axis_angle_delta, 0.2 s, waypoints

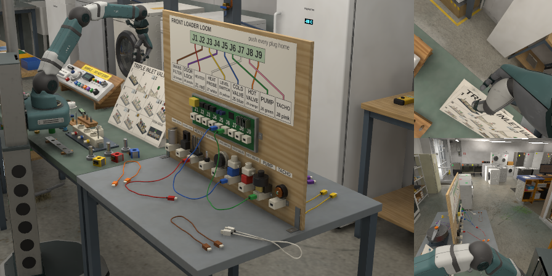R 553 271 320, -49 -10 -87, 84 22 -50, 19, tips 15 23 124, 15 70 126, 6 44 74. Base. Camera -172 -2819 995, 31 89 -33, 94 -33 -1

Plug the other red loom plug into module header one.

position: -2.4 -2.7 4.2; rotation: 0.22 -0.27 -0.94 4.1; gripper: 1.9; thumb: 0.0 0.0 0.0; index: 0.0 0.0 0.0; middle: 0.0 0.0 0.0
base: 0.0 0.0 0.0
